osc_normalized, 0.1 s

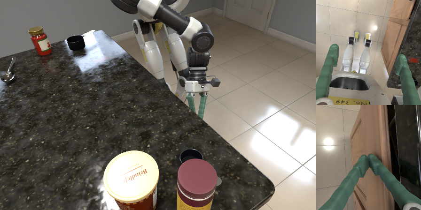R 682 -311 824, 47 -33 -82, 8 -91 41, 0. L 349 -66 1336, 0 0 -100, 0 -100 0, 124. Camera 1117 -723 1451, -65 36 -67, 53 85 -5

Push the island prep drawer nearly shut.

[0.002, 0.070, 0.013, 0.008, -0.002, 0.002, 0.75, 0.000, 0.000, 0.000, 0.000, 0.000, 0.000, -1.00]
